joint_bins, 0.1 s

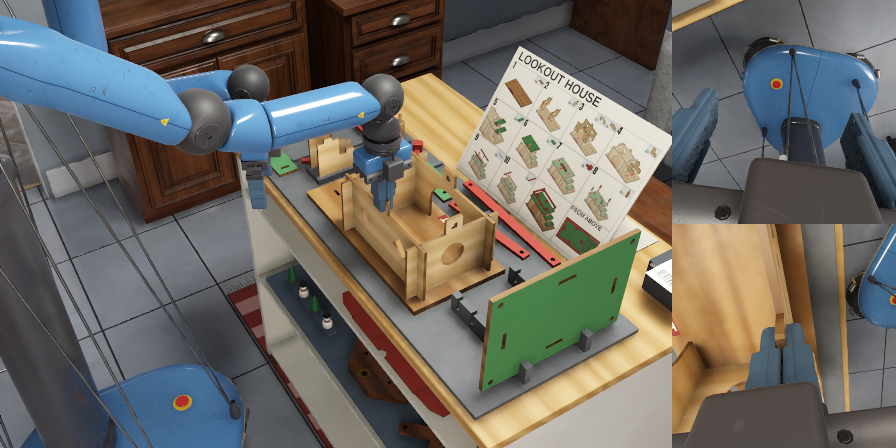R joints -30 43 42 0 -86 89, 592 79 167, 1 0 -100, -86 -52 -1, 6. L joints -11 -11 116 0 -105 11, 356 160 146, 0 0 -100, 0 -100 0, 94. Torso joints 820. Base. Camera 578 -1037 1063, -5 76 -65, 100 3 -5

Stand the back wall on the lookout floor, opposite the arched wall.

128 128 128 128 128 128 45 128 128 128 128 128 128 255 128 128 128 128
